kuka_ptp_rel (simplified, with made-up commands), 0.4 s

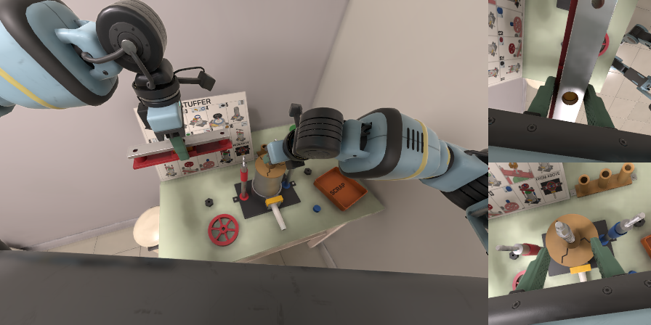R joints 96 34 -76 122 53 -87 -116, 487 -77 252, 50 18 -85, 33 -94 0, 59. L joints 121 40 -82 114 -77 100 5, 422 159 345, 0 0 -100, -94 -34 0, 41. Torso joints 454. Base. Camera 162 4 614, 64 3 -77, 5 -100 0

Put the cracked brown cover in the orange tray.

R: PTP_REL {A1 -0.89, A2 0.05, A3 -0.74, A4 -0.26, A5 -1.25, A6 0.83, A7 0.03}
L: GRIP(31.2)
